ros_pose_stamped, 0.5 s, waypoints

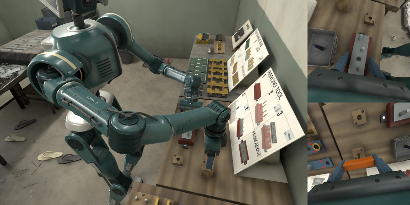R 551 -172 927, 0 -5 -100, 1 100 -5, 79. L 451 37 867, 0 -57 -82, -100 0 -1, 58. Base. Camera 498 -650 1548, -23 75 -62, 97 25 -6
right_pose: {position: {x: 0.5509, y: -0.1719, z: 0.9268}, orientation: {x: -0.004, y: -1.000, z: 0.023, w: 0.002}}
right_gripper: {position: 0.0792}
left_pose: {position: {x: 0.4509, y: 0.0368, z: 0.8675}, orientation: {x: 0.673, y: -0.677, z: 0.213, w: 0.209}}
left_gripper: {position: 0.0579}
base: {forward: 0.0000, left: 0.0000, turn_left: 0.000}

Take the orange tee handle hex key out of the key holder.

right_pose: {position: {x: 0.5337, y: -0.1454, z: 0.9968}, orientation: {x: 0.093, y: -0.996, z: 0.019, w: 0.004}}
right_gripper: {position: 0.0653}
left_pose: {position: {x: 0.4454, y: 0.0974, z: 0.9175}, orientation: {x: 0.673, y: -0.677, z: 0.214, w: 0.209}}
